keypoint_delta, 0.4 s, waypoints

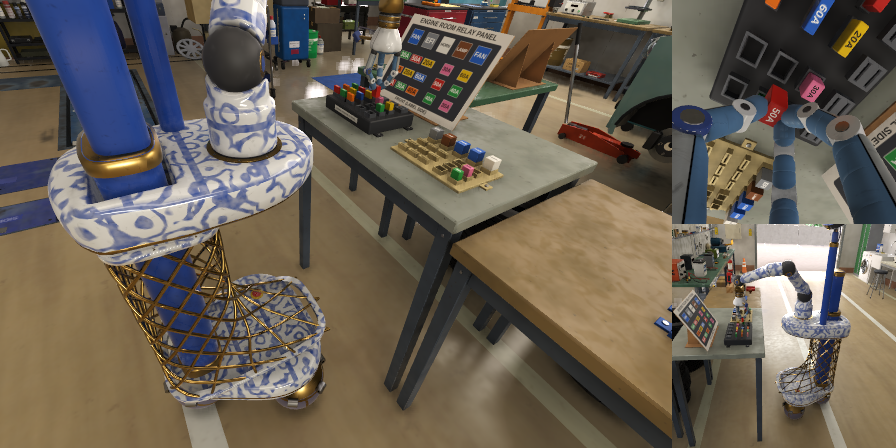R 151 284 1014, 0 100 -1, 85 0 53, 7, tips 0 -23 146, 5 3 145, -5 3 146. Base. Camera 1254, 4 63 77, 100 -7 0

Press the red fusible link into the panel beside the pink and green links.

R489525513481500491515500512t500526486i469482471m531482470 B500500500
